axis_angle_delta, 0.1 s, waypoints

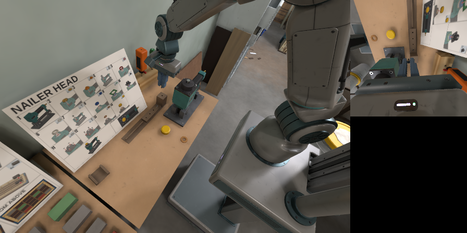R 524 39 206, 0 0 -100, 100 9 0, 8. Base. Camera 253 453 650, 24 -56 -79, -81 -57 16

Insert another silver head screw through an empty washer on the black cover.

position: -1.3 -0.4 2.5; rotation: -0.02 0.02 1.00 6.2; gripper: 0.5
base: 0.0 0.0 0.0
